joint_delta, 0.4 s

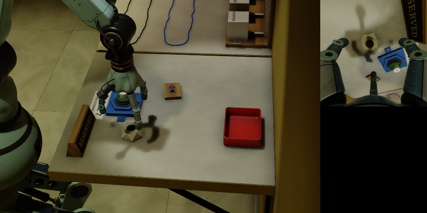R joints 25 3 125 7 42 -131, 313 -147 80, 0 0 -100, -21 98 0, 126, tips 0 -71 147, 62 36 147, -61 35 147. Torso joints 164. Base. Camera 216 -1273 1037, 13 75 -65, 98 -21 -6

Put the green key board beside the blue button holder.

R407475534479483923473t500510499i485491499m515491499 B500500500
